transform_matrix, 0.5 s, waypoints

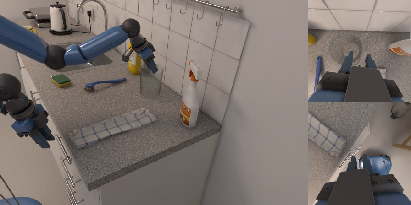R 458 50 84, 26 17 -95, 3 -98 -17, 21. L 707 537 176, 37 36 -86, 60 -80 -7, 40. Camera 878 -470 631, -12 84 -53, 98 19 7
right matrix: 0.964 0.035 0.262 0.458 -0.012 -0.985 0.173 0.050 0.264 -0.170 -0.949 0.084; gripper: 0.021
left matrix: 0.708 0.599 0.374 0.707 0.487 -0.798 0.356 0.537 0.512 -0.070 -0.856 0.176; gripper: 0.040

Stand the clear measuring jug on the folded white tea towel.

right matrix: 0.964 0.034 0.262 0.458 -0.012 -0.985 0.172 0.050 0.264 -0.169 -0.950 0.084
left matrix: 0.709 0.598 0.374 0.730 0.486 -0.798 0.356 0.557 0.512 -0.070 -0.856 0.122; gripper: 0.037
